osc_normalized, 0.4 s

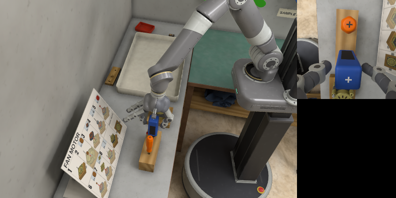R 543 238 196, 4 6 -100, 98 -18 3, 60, tips 0 -43 176, 30 125 157, 0 41 178, -30 124 157. Camera 572 1062 1255, 0 -67 -74, -100 -4 3

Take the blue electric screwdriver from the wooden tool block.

[0.007, -0.007, -0.006, 0.000, 0.000, 0.000, 0.36, 0.000, 0.041, 0.001, 0.000, 0.000, 0.000, 0.000, -0.032, 0.000, 0.000, 0.000, 0.000]
